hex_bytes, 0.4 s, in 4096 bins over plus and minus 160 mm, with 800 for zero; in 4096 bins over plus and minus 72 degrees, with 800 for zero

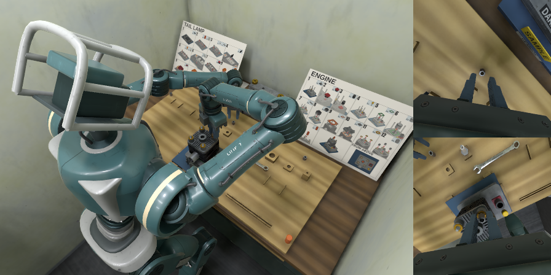R -24 744 643, 0 100 0, 53 0 -85, 20. L 64 876 854, 0 100 0, 98 0 -19, 26. Base. Camera 947, -5 77 64, 100 7 0

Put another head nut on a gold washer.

8018048027FE803248D1B800800800800800800C3A800800800
